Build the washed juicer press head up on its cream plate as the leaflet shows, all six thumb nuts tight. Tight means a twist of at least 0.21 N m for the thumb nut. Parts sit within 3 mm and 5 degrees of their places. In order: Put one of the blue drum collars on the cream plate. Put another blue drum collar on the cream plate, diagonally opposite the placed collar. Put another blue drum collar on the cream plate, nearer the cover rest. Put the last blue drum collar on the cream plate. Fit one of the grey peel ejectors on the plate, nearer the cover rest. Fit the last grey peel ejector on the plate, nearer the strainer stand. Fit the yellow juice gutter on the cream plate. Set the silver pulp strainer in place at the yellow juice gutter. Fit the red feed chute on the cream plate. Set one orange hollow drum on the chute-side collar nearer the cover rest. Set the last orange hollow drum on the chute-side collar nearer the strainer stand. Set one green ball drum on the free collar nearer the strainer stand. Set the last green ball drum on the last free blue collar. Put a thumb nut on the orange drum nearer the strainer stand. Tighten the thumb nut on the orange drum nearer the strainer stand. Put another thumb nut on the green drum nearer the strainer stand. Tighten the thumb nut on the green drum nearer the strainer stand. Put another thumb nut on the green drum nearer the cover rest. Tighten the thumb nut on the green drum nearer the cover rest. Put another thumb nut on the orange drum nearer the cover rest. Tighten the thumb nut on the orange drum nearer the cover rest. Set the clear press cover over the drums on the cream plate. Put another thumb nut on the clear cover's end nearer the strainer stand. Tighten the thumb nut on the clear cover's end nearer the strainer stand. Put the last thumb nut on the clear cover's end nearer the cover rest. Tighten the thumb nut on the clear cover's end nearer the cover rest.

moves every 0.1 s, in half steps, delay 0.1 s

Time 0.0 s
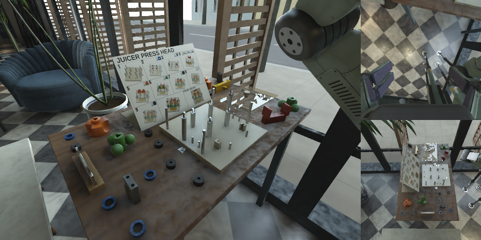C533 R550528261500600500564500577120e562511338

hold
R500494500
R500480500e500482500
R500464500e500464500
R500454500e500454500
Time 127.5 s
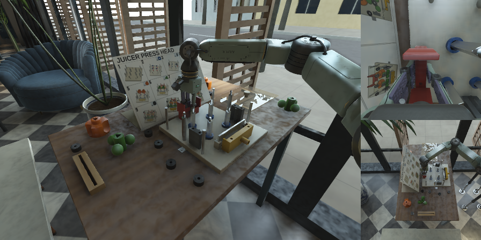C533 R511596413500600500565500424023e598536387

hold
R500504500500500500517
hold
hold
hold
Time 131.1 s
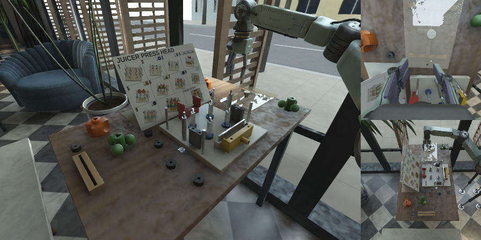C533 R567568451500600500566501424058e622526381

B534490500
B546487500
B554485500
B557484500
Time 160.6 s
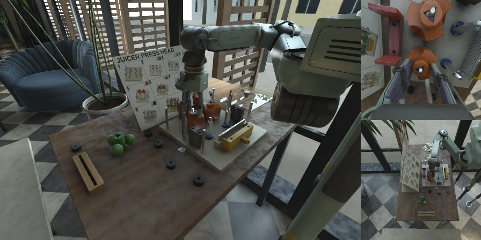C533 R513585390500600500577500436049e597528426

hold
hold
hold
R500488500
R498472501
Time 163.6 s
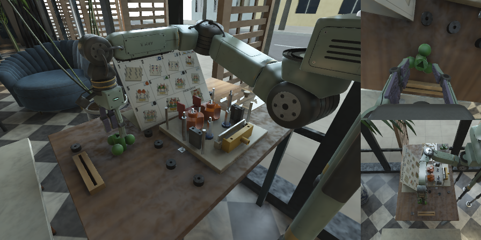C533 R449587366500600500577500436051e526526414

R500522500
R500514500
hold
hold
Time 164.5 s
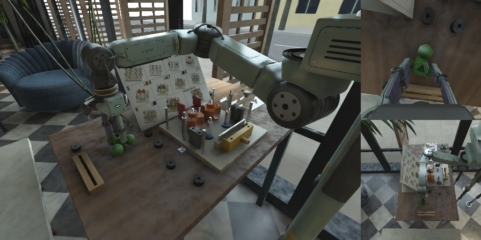C533 R449592366500600500577500436045e525529415

hold
hold
hold
hold
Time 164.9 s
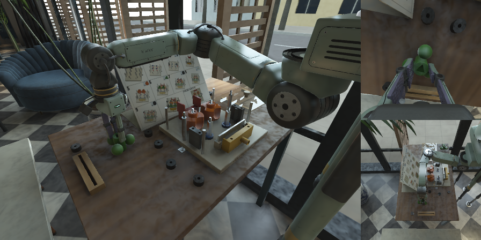C533 R449592366500600500577500436035e525529415

R500498500
R500492500
R500484500
R500476500
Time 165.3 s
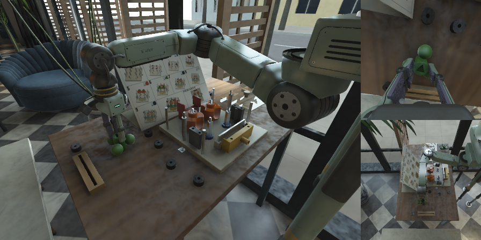C533 R449591366500600500577500436034e525528415

R500476500
R500482500
R500490500
hold
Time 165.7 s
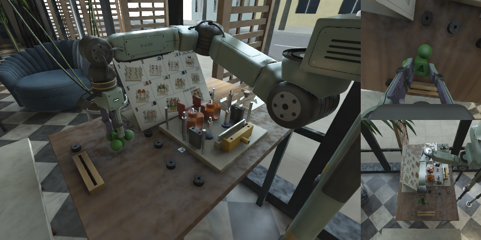C533 R449587366500600500577500436034e526526414

R500498500
hold
hold
R501488502
R506476504500502500500
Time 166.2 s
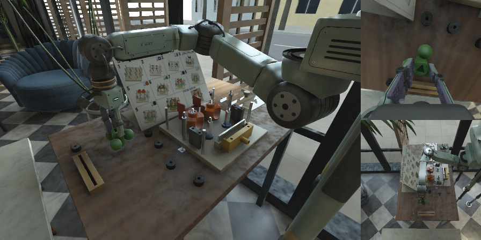C533 R449586366500600500577500436034e526526414

R521462512500506500500
R537450523500510500500
R553440533500512500500
R560438539500514500500
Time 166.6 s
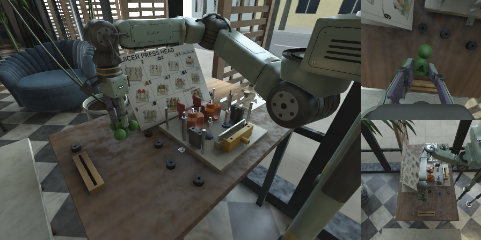C533 R455577369499600500573500432034e531522416

R566436542499518498500
R568438543499518498500
R568442543499518498500
R570444543501518497500
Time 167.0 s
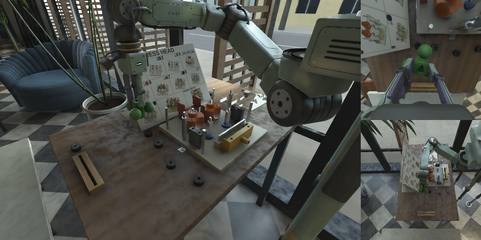C533 R469563379499600500564500423034e547515420

R570448543501518497500
R568452543499518498500
R560464541499516498500
R550478532499512498500
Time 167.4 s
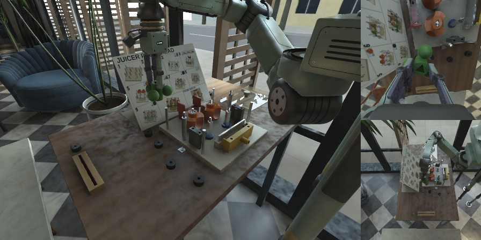C533 R484553388499600500553500415034e564511422

R531498519500508500500
R513512509
R503512503
hold
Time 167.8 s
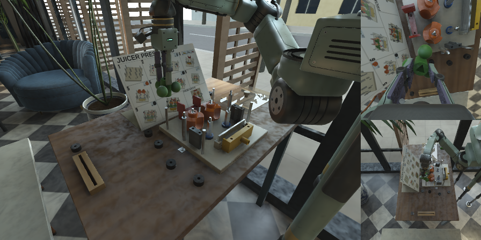C533 R490553392499600500549500413034e573511422

R500500500
hold
B499500500
B491499500
B477497500
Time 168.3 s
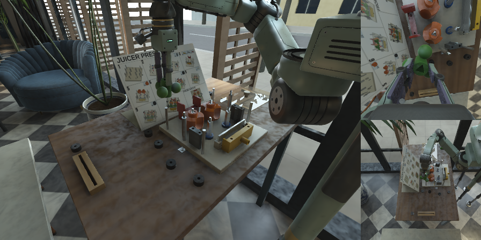C533 R490553391500600500549500413034e573511422

B462494500
B451493500
B446492500
B448493500
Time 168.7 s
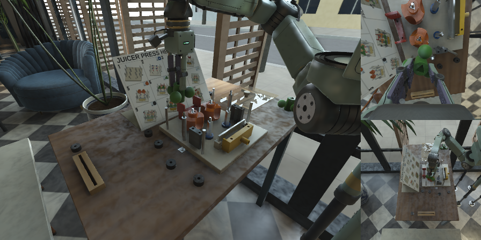C533 R504553380499600500549500413034e584511413

B455494500
B466495500
B484497500
R497504503499500498500
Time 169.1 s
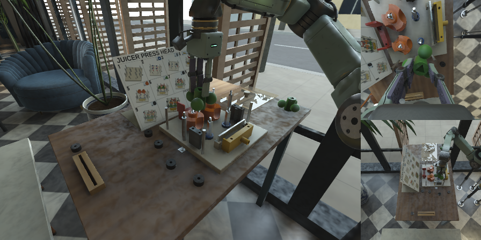C533 R518552367499600500549501413034e599511400

hold
hold
hold
R500498500
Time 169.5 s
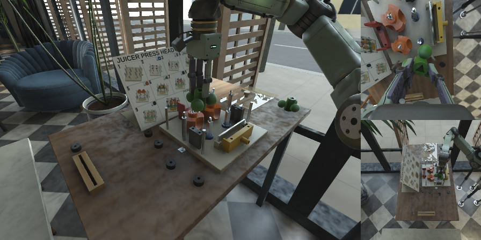C533 R517553368500600500549500413034e600511399

hold
hold
R503500501
R507504506
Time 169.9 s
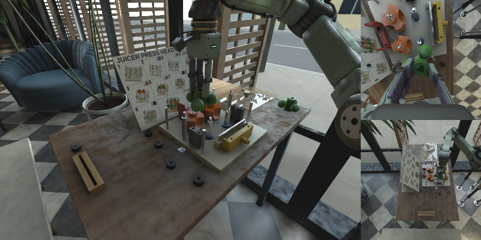C533 R517553368500600500549500413034e600511399

R515512509
R527522516
R537530523
R539532522
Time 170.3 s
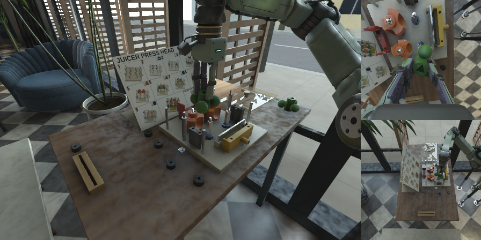C533 R521557371500600500549500413034e604513400

R531530519
R519530513
R509530505
R503524501
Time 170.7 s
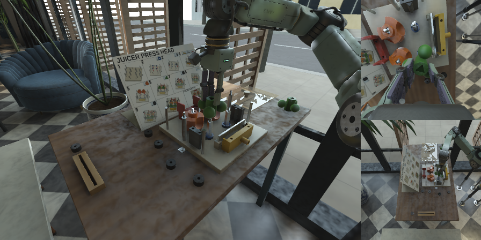C533 R527564374500600500549500413034e612519401

R500520500
R500512500
R500506500
R500502500
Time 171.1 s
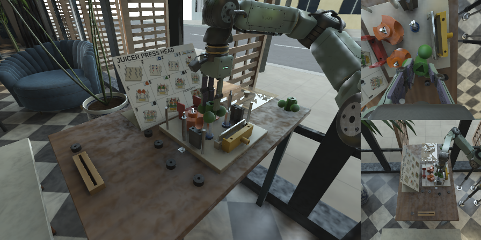C533 R527568374500600500549500413034e612521402

R500502500
R500502500
R500502500
hold
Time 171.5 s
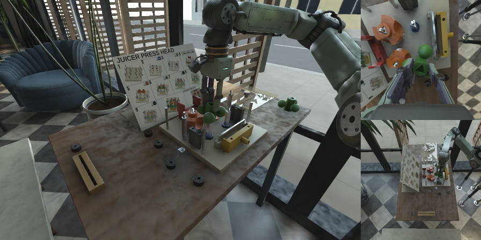C533 R527568374500600500549500413034e612521402

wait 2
R500502500
R500506500
R500510500500502500500
R500510500
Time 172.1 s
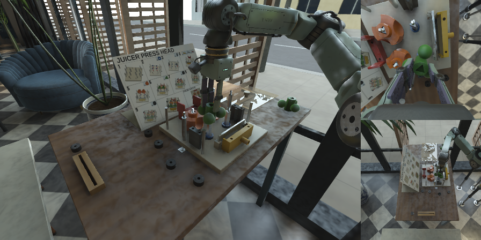C533 R527569375500600500549500413034e612521402

R500510500
R500508500
R500504500
hold
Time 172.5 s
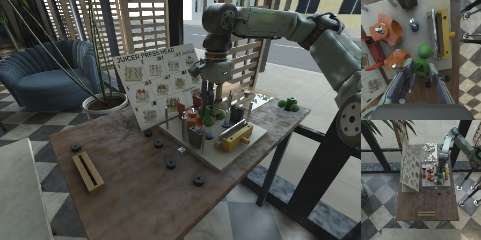C533 R527571374500600500548500412034e612522403

R500500500
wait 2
R500506500
R500514500
R500526500
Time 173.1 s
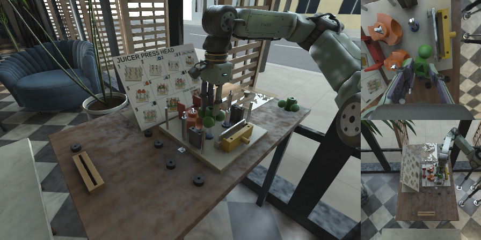C533 R527573374500600500548500412034e612522403

R502536499
R500538500
R500536500
R500528500
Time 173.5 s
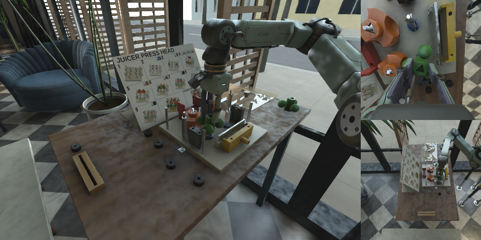C533 R527580375500600500548500412034e612526404

R502520499
R500512500
R500506500
hold
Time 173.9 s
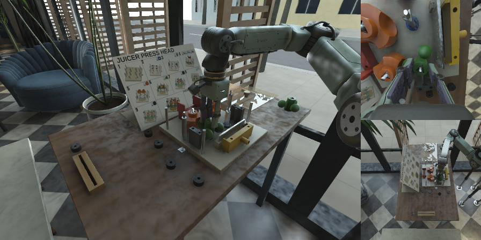C533 R527584374500600500548500412034e613528404

hold
R500504500500500500517
hold
hold
hold
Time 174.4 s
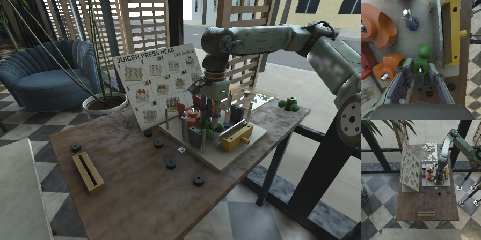C533 R527585374500600500548500412038e612528404

hold
hold
hold
hold
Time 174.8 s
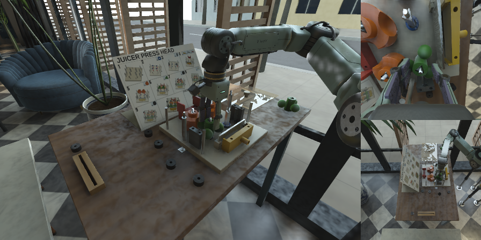C533 R527585374500600500548500412051e613528404

R500486500
R503472501
R511464506
R523462512500500500506
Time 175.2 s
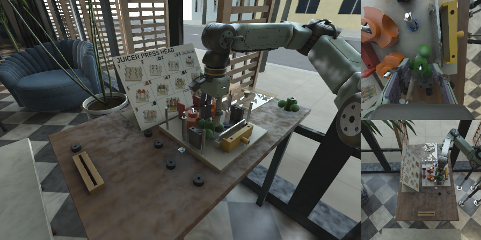C533 R528581375500600500548500412052e613527404

R547466527
R574474541
R591484549
R594490551
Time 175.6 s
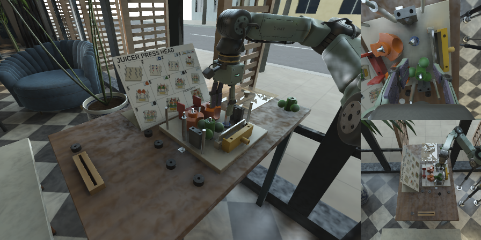C533 R540574381499600500548501412058e625526401

R594496551e605498450
R597498552e601496443
R599500553e594508441
R595502553e583496436
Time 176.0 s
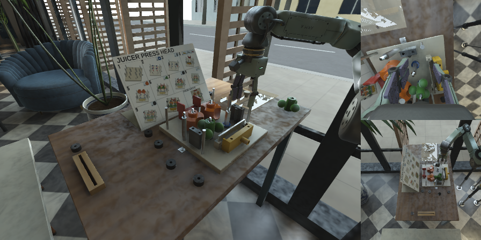C533 R561573393499600500548500412058e648528391

R595504553e575494433
R597504552e567506436
R596506551e558496434
R595508553e549496438
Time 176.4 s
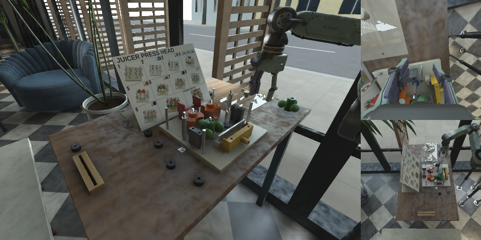C533 R582574404499600500548500412058e665529377

R597508552e542512448
R598510554e536518455
R595512553e528492452
R594514551e522488457
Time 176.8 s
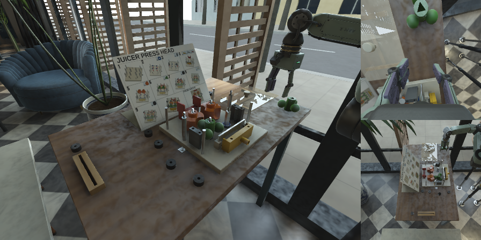C533 R603576416499600500548500412058e675531365

R588514548e517504470
R582516544
R568518537
R556518531
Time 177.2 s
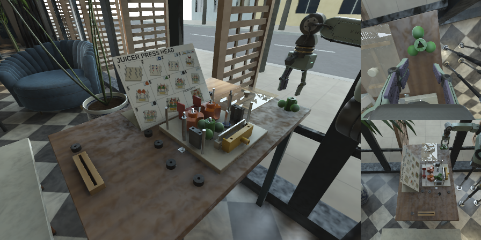C533 R622579426499600500548500412058e679531357

R539522524
R527522516
R512518508
R503514501
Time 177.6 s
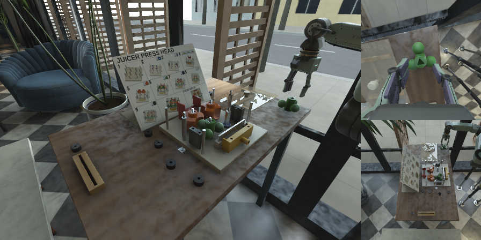C533 R630584430499600500548500412058e680535356

hold
hold
hold
hold
R498508501500500500493
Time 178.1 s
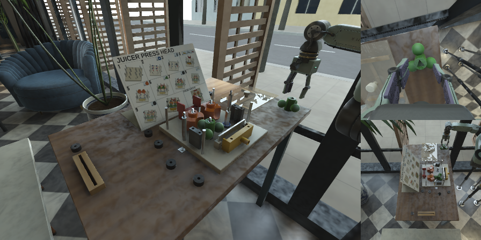C533 R630585430500600500548500412058e680535356

R498518501
R501526502
R501528502
R500522500
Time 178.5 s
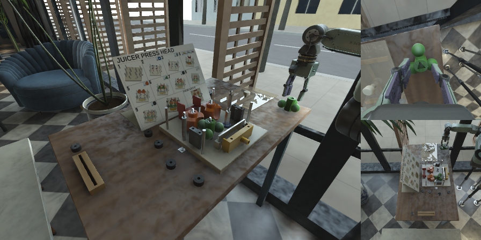C533 R630589431500600500548500412051e681537356

R500514500
hold
hold
hold
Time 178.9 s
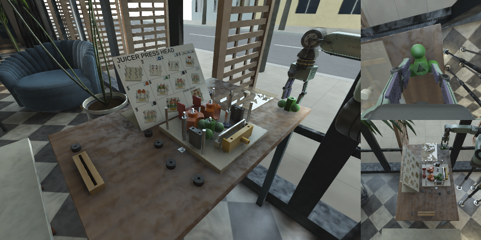C533 R630592431500600500548500412051e681539356

R500500500500500500474
hold
hold
hold
hold
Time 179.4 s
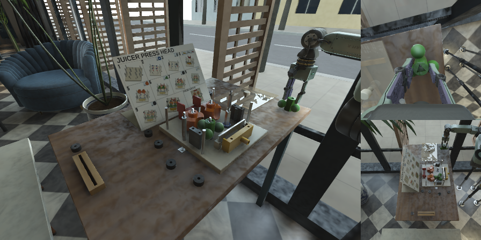C533 R630592431500600500548500412035e681539356

hold
hold
hold
R500498500
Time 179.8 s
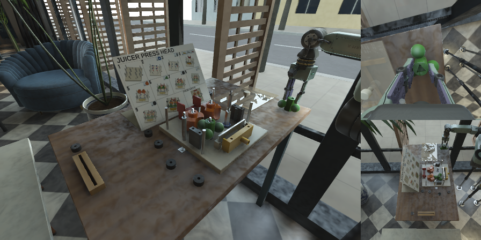C533 R630592431500600500548500412034e681539356

R500492500
R500484500
R500478500
R500476500
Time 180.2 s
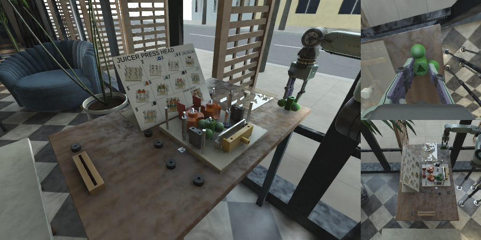C533 R630590431500600500548500412034e681538356

R500480500
R500488500
hold
hold
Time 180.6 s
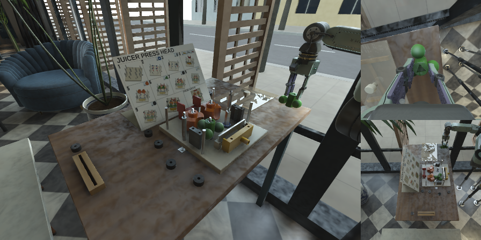C533 R630586431500600500548500412034e680536356

hold
R497488497
R491474495
R472458487500504500500
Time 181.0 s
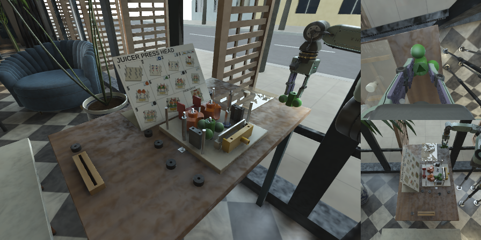C533 R629584430500600500548500412034e680535356

R452448476500510500500
R433446469500512500500
R420450464498514501500
R413454459498516501500
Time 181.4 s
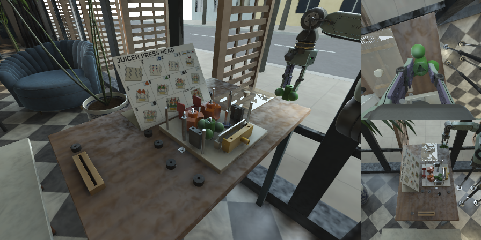C533 R618574425500600501541501409034e678529358

R412458457500516500500
R410464458500516500500
R406468457498518501500
R405472456499518503500
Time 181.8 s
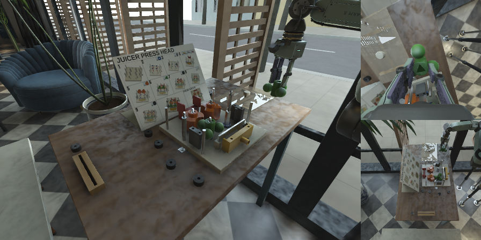C533 R598565416501600500530500405034e672520363

R405474456501516502500e456482544
R407476457500516500500e453492552
R407480457498518501500e446500560
R410484458498516501500e443496557
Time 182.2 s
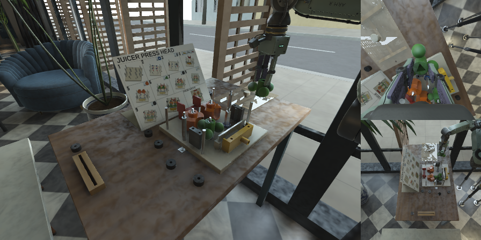C533 R578560406501600500517500401034e662514372

R415490460499514503500e442506555
R422496463501514502500e442500546
R428500467500514500500
R438506471500512500500e449488528
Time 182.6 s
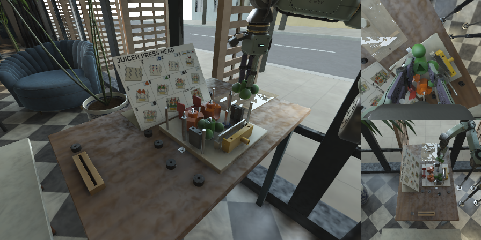C533 R560558397500600500506500400034e649514384

R446510474501510502500e453514537
R455518479499508503500e462520533
R467526485498506501500
R482530490
